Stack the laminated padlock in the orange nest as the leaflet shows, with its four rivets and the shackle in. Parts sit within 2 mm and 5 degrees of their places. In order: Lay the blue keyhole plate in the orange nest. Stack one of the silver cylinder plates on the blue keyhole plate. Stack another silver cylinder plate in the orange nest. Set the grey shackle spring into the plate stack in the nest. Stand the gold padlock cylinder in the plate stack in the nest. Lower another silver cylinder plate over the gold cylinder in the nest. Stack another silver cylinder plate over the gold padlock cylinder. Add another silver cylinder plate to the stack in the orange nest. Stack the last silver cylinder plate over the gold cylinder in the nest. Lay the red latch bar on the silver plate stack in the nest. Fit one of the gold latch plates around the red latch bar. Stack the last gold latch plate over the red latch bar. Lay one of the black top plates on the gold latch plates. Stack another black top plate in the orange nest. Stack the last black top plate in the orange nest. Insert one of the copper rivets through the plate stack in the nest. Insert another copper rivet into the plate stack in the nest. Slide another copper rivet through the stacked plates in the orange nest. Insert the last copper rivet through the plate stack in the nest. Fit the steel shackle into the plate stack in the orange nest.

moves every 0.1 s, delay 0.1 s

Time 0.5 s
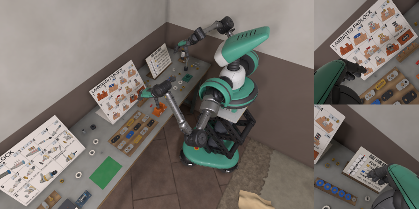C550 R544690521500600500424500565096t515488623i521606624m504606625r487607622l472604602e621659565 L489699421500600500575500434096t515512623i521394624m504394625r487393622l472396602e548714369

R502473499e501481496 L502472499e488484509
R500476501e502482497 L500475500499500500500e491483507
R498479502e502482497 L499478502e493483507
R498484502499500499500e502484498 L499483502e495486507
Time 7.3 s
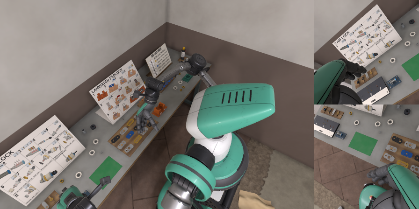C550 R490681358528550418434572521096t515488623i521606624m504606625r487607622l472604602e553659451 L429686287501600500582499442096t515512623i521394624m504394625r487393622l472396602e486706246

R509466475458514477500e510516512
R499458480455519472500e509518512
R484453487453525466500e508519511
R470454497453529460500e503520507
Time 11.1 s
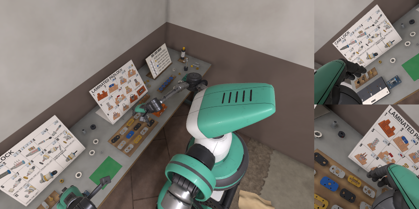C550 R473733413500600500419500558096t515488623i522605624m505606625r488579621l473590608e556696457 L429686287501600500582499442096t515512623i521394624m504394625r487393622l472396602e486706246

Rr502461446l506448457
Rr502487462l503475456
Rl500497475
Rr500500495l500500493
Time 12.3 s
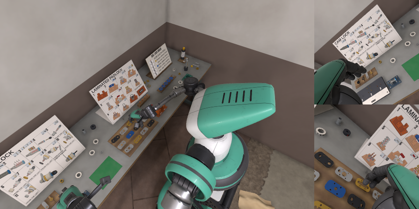C550 R463751412499600501418499557057t515510624i524580626m506583625r490540566l478539559e551704452 L429686287501600499582499442096t515512623i521394624m504394625r487393622l472396602e486706246

R477541498501500502500t500509500i500495500m501495500e488515485
R482536499501500502500t500503500i500497500m500495500e491515487
R487530499t500502500e494512489
R493524499t500502500i500498500m500497500r500500499l501500500
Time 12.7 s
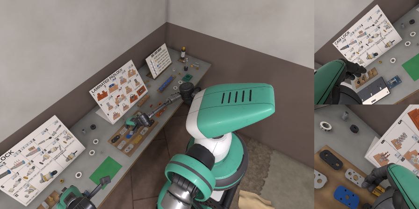C550 R455766412498600502418497557042t515518624i524575626m506576625r490540566l478539559e546709446 L429686287501600499582499442096t515512623i521394624m504394625r487393622l472396602e486706246

R497516500t500501500m500499500r499500500
R500508501r500500501
Rr500500501
hold
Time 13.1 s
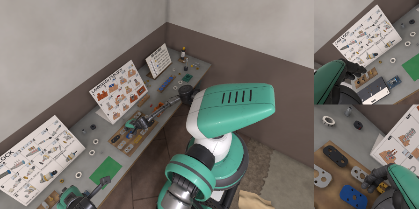C550 R454771412497600502418497557040t515519624i524574626m506574625r490540567l479539560e546711445 L429686287501600500582499442096t515512623i521394624m504394625r487393622l472396602e486706246

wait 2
R500500500
R498501498
R497502497
R495504496
R494506495
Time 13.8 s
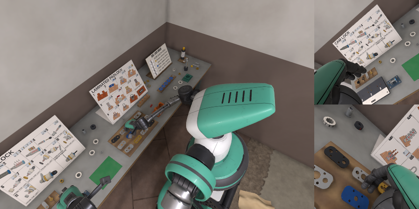C550 R453772411497600502418497558040t515519624i524574626m506574625r490540567l479539560e545712443 L429686287501600500582499442096t515512623i521394624m504394625r487393622l472396602e486706246

R495507496
R497508498501500501500
R499507499
R500505499
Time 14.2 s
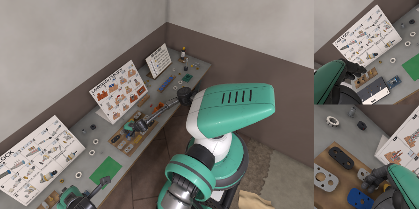C550 R451775409497600503418496557040t515519624i524574626m506574625r490540567l479539560e544713441 L429686287501600500582499442096t515512623i521394624m504394625r487393622l472396602e486706246

hold
hold
Rt500503500i500497500m500497500
Rt500505500i500494500m500495500
Rm500495500
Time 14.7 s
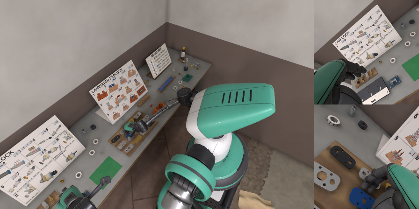C550 R451775409497600503418496557038t515520624i524572626m506573625r490540567l479539560e544714441 L429686287501600500582499442096t515512623i521394624m504394625r487393622l472396602e486706246

Rt500505500i500494500m500495500
Rt500504500i500494500m500495500
Rt500499500i500499500m500495500
Rt500504499i500497499m500499499r500500499
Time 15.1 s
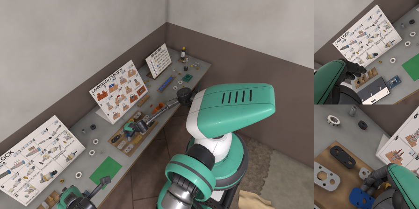C550 R451775409497600503418496557029t515523625i524567626m506568626r490540567l479539560e544714441 L429686287501600500582499442096t515512623i521394624m504394625r487393622l472396602e486706246

Rt501510498i499496499m500498499r500500498l500500498
Rt501516496i499493498m500496498r500500497
Rm500494498r500500497l501500497
R500499500t501515497i499492498m500493498r500500497
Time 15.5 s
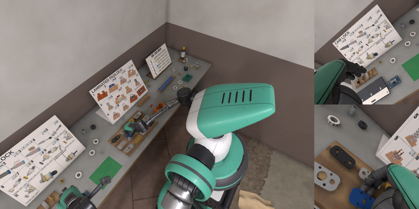C550 R451775409497600503418496557028t515525624i524567626m506568625r490540564l479540558e544714441 L429686287501600500582499442096t515512623i521394624m504394625r487393622l472396602e486706246

R501492501t501514497r500500497l501500498
R502483502r500500497l500500498
R505474506r500500497l500500498e504487511
R510471511e509485516
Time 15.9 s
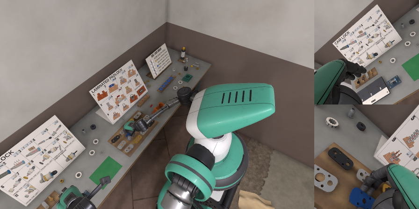C550 R452771410497600503418496557028t515525624i524567626m507567625r490540561l479540555e545711443 L429686287501600500582499442096t515512623i521394624m504394625r487393622l472396602e486706246

R519474522r500501497l500501498e520487523
R529483531e531491528
R534491538e539492529
R536497540t502514497r500501498l500501498e543493527
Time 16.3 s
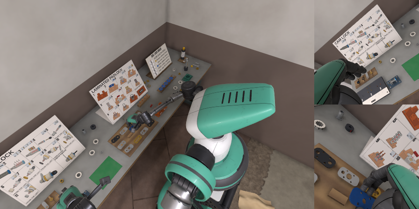C550 R461762420496600503418495557028t515525624i524567626m507567625r490540558l479541553e557707454 L429686287501600500582499442096t515512623i521394624m504394625r487393622l472396602e486706246

R536499540e545492523
R536500539e546492520
R535499539r499502499e547490516
R536500539e547489513
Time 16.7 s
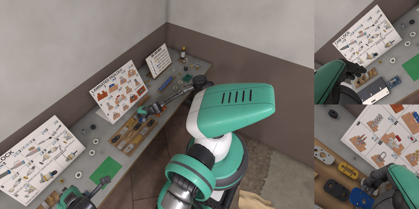C550 R476761437496600503418495557028t516525624i524567626m507567625r490541556l478541551e576703463 L429686287501600500582499442096t515512623i521394624m504394625r487393622l472396602e486706246

R536498540
R536499540
R535498539
R534500536499500499500
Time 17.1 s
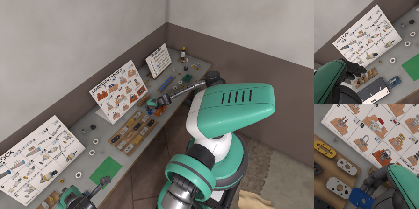C550 R491761453496600503418495557028t516525624i524567626m507567625r490543556l478542551e596698465 L429686287501600500582499442096t515512623i521394624m504394625r487393622l472396602e486706246

R529504531
R522507525
R514510516
R507512508
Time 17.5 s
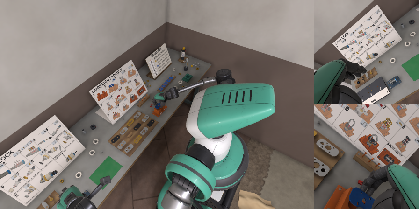C550 R503763466496600502418496557028t516525624i524567626m507567625r490543556l478542551e607695464 L429686287501600500582499442096t515512623i521394624m504394625r487393622l472396602e486706246

R502509502
hold
hold
R500499500
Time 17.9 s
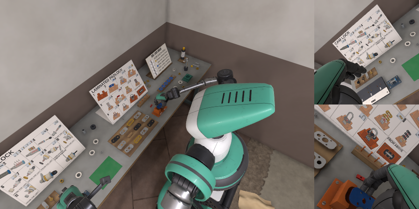C550 R504766467497600502418496557028t516525624i524567626m507567625r490543556l478542551e607696464 L429686287501600500582499442096t515512623i521394624m504394625r487393622l472396602e486706246

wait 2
R499500499501500500500
R498501498502500499500
R498502497502501499500
R498501498502501499500
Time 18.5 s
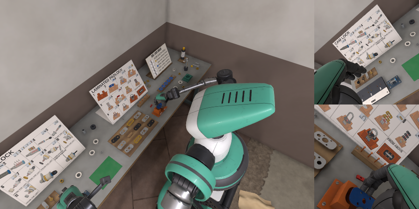C550 R503766466498600504418496557028t516525624i524567626m507567625r490543556l478542551e606696464 L429686287501600500582499442096t515512623i521394624m504394625r487393622l472396602e486706246

R499501499
hold
R500502500
R500502500
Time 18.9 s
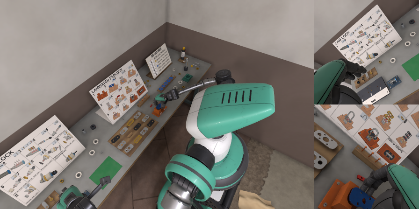C550 R503767466498600505419495558028t516525624i524567626m507567625r490543556l478542551e605697464 L429686287501600500582499442096t515512623i521394624m504394625r487393622l472396602e486706246

R500503500
R500503500
R500503500
R500502500
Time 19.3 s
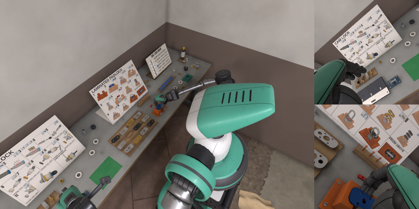C550 R503768466498600505419495558028t516524624i524566626m507567625r490543556l478542551e605697464 L429686287501600500582499442096t515512623i521394624m504394625r487393622l472396602e486706246

hold
hold
hold
R500503500
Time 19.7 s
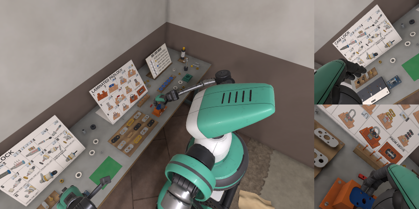C550 R503768466498600505419495558028t516524624i524566626m507567625r490543556l478542551e605697464 L429686287501600500582499442096t515512623i521394624m504394625r487393622l472396602e486706246

R500506500e497498501
R500508500
R500508500
R500508499
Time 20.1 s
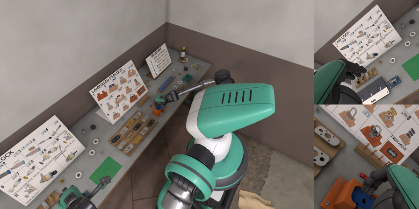C550 R503771466498600505419495558028t516524624i524566626m507567625r490543556l478542551e604697464 L429686287501600500582499442096t515512623i521394624m504394625r487393622l472396602e486706246

R500507499t500511497i500495498m499495498
R500505500t500504499i500498499m500498499
Rt500499500i500501500m500501500
Rt500499500i500501500
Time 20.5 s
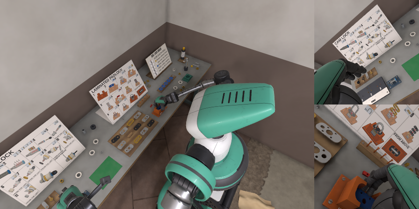C550 R503774466498600505419495558029t516523624i524567625m506567625r490543556l478542551e603698464 L429686287501600500582499442096t515512623i521394624m504394625r487393622l472396602e486706246

Rt500498500i500502500m500502500
Rt500498500i500503500m500503500
Rt500496500i500505500m500504500
Rt500498500i500505500
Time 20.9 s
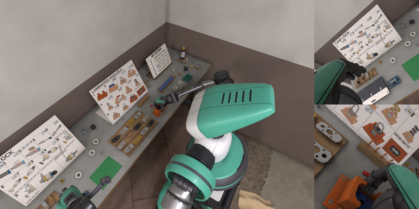C550 R503774466498600505419495558034t515521624i524569625m507570625r490543556l478542551e603698464 L429686287501600500582499442096t515512623i521394624m504394625r487393622l472396602e486706246

Ri500503500
Rm500502500r500499502l500499501
R500498500t500501500m500501500r500499504l500499503
R500491499
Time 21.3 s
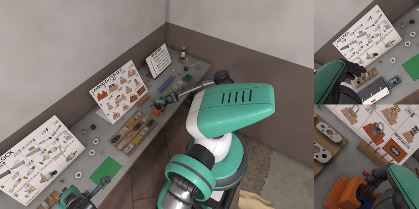C550 R502774466498600505419495558039t515519624i524573625m507573625r490542557l478541552e603698464 L429686287501600500582499442096t515512623i521394624m504394625r487393622l472396602e486706246

R499482499t499500500i500501500m500501500r500499506l501498506
R494474495t500499500l501500503
R487471489r500500503l500500503
R475479478499500500500r500500502l500500502
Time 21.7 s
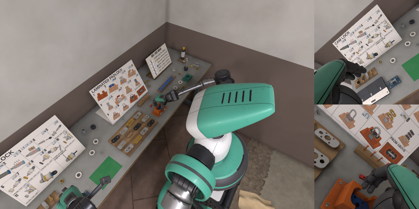C550 R501765465498600505419495558040t515519624i524574625m507574625r490541563l478540557e603696465 L429686287501600499582499442096t515512623i521394624m504394625r487393622l472396602e486706246

R465492470r500500502l501499503
R460502466499500501500l501499502
R461507466499500501500e455512496
R467510471499500501500r500499501
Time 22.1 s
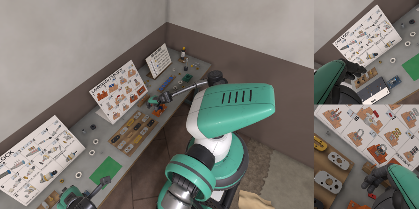C550 R486763452498600504419496558040t515519624i524574625m507574625r490541565l479539559e585701464 L429686287501600499582499442096t515512623i521394624m504394625r487393622l472396602e486706246

R474513477
R485515486
R493514493499499501500
R498508498
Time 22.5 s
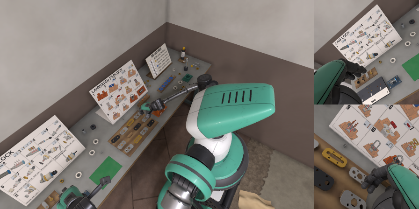C550 R477768444497600503419496558040t515519624i524574625m507574625r490540566l479539560e576706462 L429686287501600500582499442096t515512623i521394624m504394625r487393622l472396602e486706246

R500503500500500500500
hold
hold
R500503500
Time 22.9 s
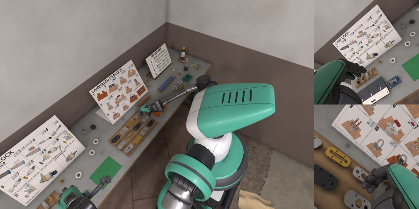C550 R476770444497600503418496558040t515519624i524574625m507574625r490540566l479539560e576706462 L429686287501600500582499442096t515512623i521394624m504394625r487393622l472396602e486706246

R500507501
R501510501
R501510501
R500509500
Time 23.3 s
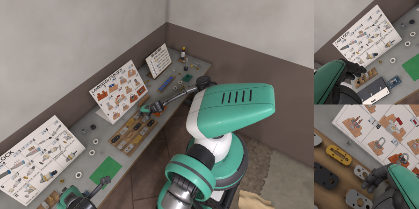C550 R476773444497600503418496558040t515519624i524574625m507574625r490540566l479539560e576708461 L429686287501600500582499442096t515512623i521394624m504394625r487393622l472396602e486706246

R500507500t500503500i500497500m500497500
Rt500505500i500495500m500495500
Ri500495500m500495500
Rt500505500i500495500m500495500
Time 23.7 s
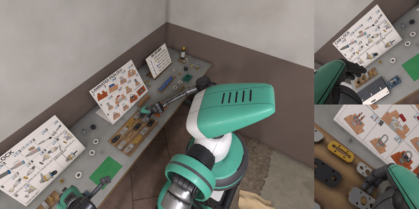C550 R476775444497600502418496558034t515522624i524571625m507570625r490540566l479539560e576708461 L429686287501600500582499442096t515512623i521394624m504394625r487393622l472396602e486706246

Rt500504500i500495500m500495500
Rt499500500i500495500m500497500
Rt500504499i500499499m500498499
R500501500t500510498i499497499m499496498r500501498l500501498
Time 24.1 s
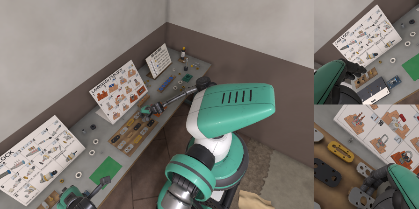C550 R476775444497600502418496558030t515522625i524567626m507567626r490540566l479539560e576708461 L429686287501600500582499442096t515512623i521394624m504394625r487393622l472396602e486706246

Rt501516496i499496498m499495497r500500497l501500497
Ri499495499r500500497l501500497
R500499500i499494499m500493498r500500497l501501497
R500492500500499500500i499493499r500500497l501500497
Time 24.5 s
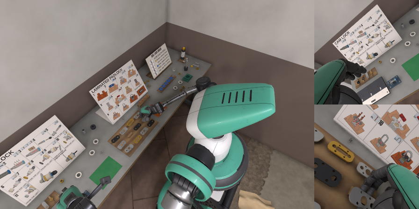C550 R476775444497600502418496558028t515525624i524568625m506567625r490540563l479539557e576708461 L429686287501600500582499442096t515512623i521394624m504394625r487393622l472396602e486706246

R500484501500497500500t501513497r500500497l500500498
R502481502500488500500r500500497l500500498e510485507
R504482503500476500500e517481509
R506484504500467500500r500501497l500501498e522479509
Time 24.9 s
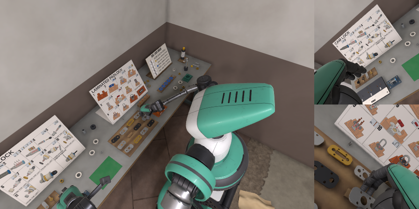C550 R477769444497600502412496547028t515525624i523567626m506567625r490540559l479540554e580703463 L429686287501600500582499442096t515512623i521394624m504394625r487393622l472396602e486706246

R507486506499462499500
R508488507499462499500
R509490508499464500500r500501499l500501499e510483504
R510492509499466500500e507488503
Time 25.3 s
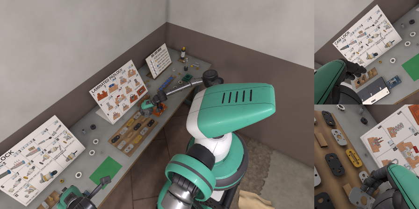C550 R480764447497600500400497496028t515525624i523567626m506567625r490541557l479540552e587695466 L429686287501600500582499442096t515512623i521394624m504394625r487393622l472396602e486706246

R510493510499467500500
R510496509499466500500r499501499l500501499
R511497510499463500500
R513498510499460499500
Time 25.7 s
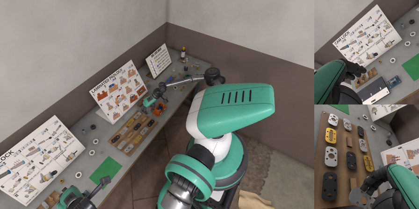C550 R484762451497600498414496450028t515525624i523567626m506567625r490542556l478542551e586696466 L429686287501600500582499442096t515512623i521394624m504394625r487393622l472396602e486706246

R514498510499459500500
R513499510499458500500
R513500511500458499500e468501494
R513499511500458499500e466498492
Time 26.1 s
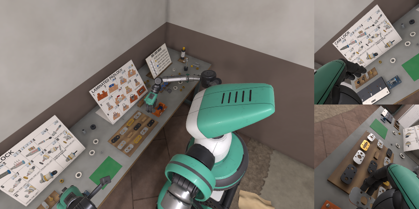C550 R490761455498600496457495410028t515525624i523567626m506567625r490542556l478542551e576699464 L429686287501600500582499442096t515512623i521394624m504394625r487393622l472396602e486706246

R514498512500459499500e466498491
R514499511500459499500e466496490
R514499511501458499500e468494489
R513499512501458499500e471495489
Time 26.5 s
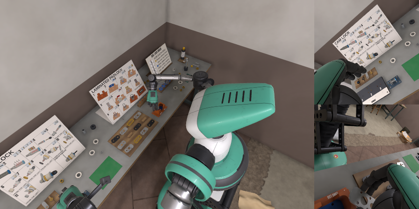C550 R496761459499600495515495401028t515525624i523567626m506567625r490542556l478542551e563697460 L429686287501600499582499442096t515512623i521394624m504394625r487393622l472396602e486706246

R514501512501460498500e476496490
R513502511501462498500e482497492
R510503509501466499500e488497493
R508506507501472499500e492499495
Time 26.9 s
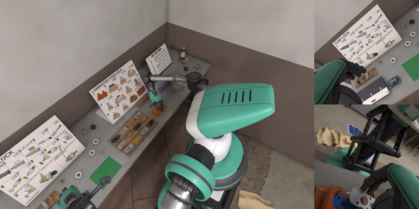C550 R501762464502600496566496425028t515525624i523567626m506567625r490542556l478542551e556696457 L429686287501600499582499442096t515512623i521394624m504394625r487393622l472396602e486706246

R506509505501482499500
R504511504501490499500
R502507502
hold
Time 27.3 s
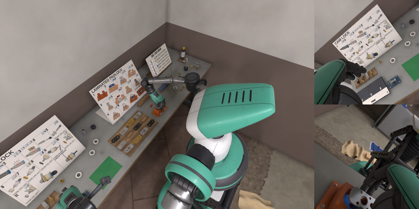C550 R503766466503600497582496442028t515525624i523567626m506567625r490542556l478542551e554697456 L429686287501600500582499442096t515512623i521394624m504394625r487393622l472396602e486706246

R501499500501500500500
hold
hold
R500501501
